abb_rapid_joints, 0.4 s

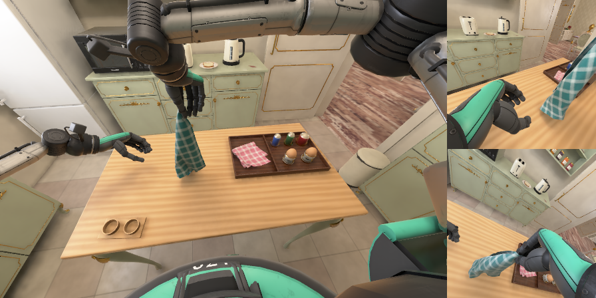R joints 114 15 -97 100 75 -90 98, 458 45 330, -1 0 -100, 97 -23 -1, 0, tips 15 42 125, 24 49 125, 4 49 125, -12 47 122, -28 49 109. L joints 47 68 -59 91 122 -45 -8, 487 228 147, -22 -64 -73, -95 32 1, 34, tips 15 -22 124, 21 -71 126, 4 -71 125, -13 -72 122, -28 -74 109. Torso joints 369. Base. Head -8 46. Camera 90 -11 566, 67 -10 -74, -14 -99 0
T_ROB_R: MoveAbsJ [114.2,15.0,-97.3,99.9,75.4,-89.7,97.7], vmax, fine, tool0;
T_ROB_R: g_MoveTo 0.0;
T_ROB_R: Set_thumb [14.6,42.3,124.8];
T_ROB_R: Set_index [24.3,49.1,125.3];
T_ROB_R: Set_middle [4.2,49.0,125.1];
T_ROB_R: Set_ring [-12.4,46.7,121.7];
T_ROB_R: Set_little [-27.7,48.9,109.3];
T_ROB_L: MoveAbsJ [46.7,67.5,-58.8,90.8,122.5,-44.7,-8.4], vmax, fine, tool0;
T_ROB_L: g_MoveTo 34.0;
T_ROB_L: Set_thumb [15.1,-22.4,124.4];
T_ROB_L: Set_index [21.0,-71.4,125.6];
T_ROB_L: Set_middle [3.9,-71.4,125.1];
T_ROB_L: Set_ring [-12.5,-71.8,121.9];
T_ROB_L: Set_little [-27.5,-74.0,109.2];
Set_torso [369.1];
Set_base [0.0,0.0,0.0];
Set_head [-8.0,46.1];

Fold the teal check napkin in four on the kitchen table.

T_ROB_R: MoveAbsJ [114.7,11.7,-99.1,97.1,77.2,-93.0,104.9], vmax, fine, tool0;
T_ROB_R: Set_thumb [17.0,64.2,115.8];
T_ROB_R: Set_index [20.0,37.0,120.9];
T_ROB_R: Set_middle [4.0,44.1,122.8];
T_ROB_R: Set_little [-27.6,48.9,109.3];
T_ROB_L: MoveAbsJ [43.3,62.2,-57.9,79.9,136.1,-49.2,-20.1], vmax, fine, tool0;
T_ROB_L: Set_thumb [15.2,-22.3,124.5];
T_ROB_L: Set_index [21.0,-71.6,125.6];
T_ROB_L: Set_middle [3.9,-71.6,125.0];
T_ROB_L: Set_ring [-12.6,-71.8,121.9];
T_ROB_L: Set_little [-27.5,-73.9,109.2];
Set_base [-0.1,0.1,0.0];
